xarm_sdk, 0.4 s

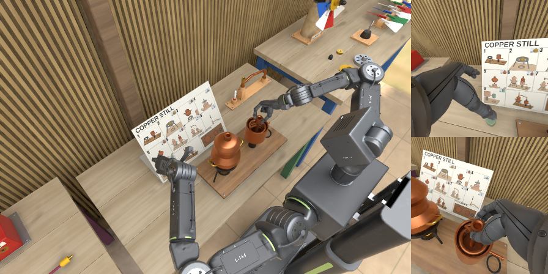R 434 -115 223, 1 49 -87, 100 0 1, 23, tips 12 21 104, 20 55 105, 5 57 105, -8 36 47, -18 35 43. L 520 302 243, 27 -46 -85, -86 -51 0, 81, tips 12 10 103, 20 -88 105, 5 -89 105, -8 -34 56, -18 -33 50. Base. Camera 69 536 1099, 42 -39 -82, -68 -73 0
right.set_servo_cartesian([434.1, -115.3, 222.7, 179.3, -29.0, 90.6])
right.set_gripper_position(237)
right.move_thumb(12.5, 20.8, 104.0)
right.move_index(20.1, 55.2, 105.0)
right.move_middle(4.5, 56.6, 105.4)
right.move_ring(-8.1, 36.1, 46.9)
right.move_little(-18.3, 34.7, 42.9)
left.set_servo_cartesian([520.0, 302.3, 243.0, 179.8, -31.9, -59.5])
left.set_gripper_position(850)
left.move_thumb(12.4, 10.1, 103.0)
left.move_index(20.1, -88.5, 104.6)
left.move_middle(4.9, -89.0, 105.2)
left.move_ring(-8.3, -33.6, 55.7)
left.move_little(-18.0, -32.5, 50.4)
base.move(0.0, 0.0, 0.0)

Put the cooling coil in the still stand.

right.set_servo_cartesian([434.2, -117.5, 225.7, 179.4, -29.0, 90.5])
right.set_gripper_position(289)
right.move_thumb(11.7, 18.1, 104.3)
right.move_index(19.8, 58.0, 105.2)
right.move_middle(4.6, 59.2, 105.9)
right.move_ring(-8.2, 36.2, 46.6)
right.move_little(-17.8, 34.0, 43.7)
left.set_servo_cartesian([520.2, 301.9, 243.1, 179.8, -31.9, -59.5])
left.set_gripper_position(844)
left.move_thumb(12.4, 11.0, 102.5)
left.move_index(20.1, -88.6, 104.7)
left.move_middle(4.9, -89.6, 105.2)
left.move_ring(-8.4, -33.7, 55.1)
left.move_little(-17.9, -32.5, 50.4)
base.move(0.0, 0.1, 0.0)
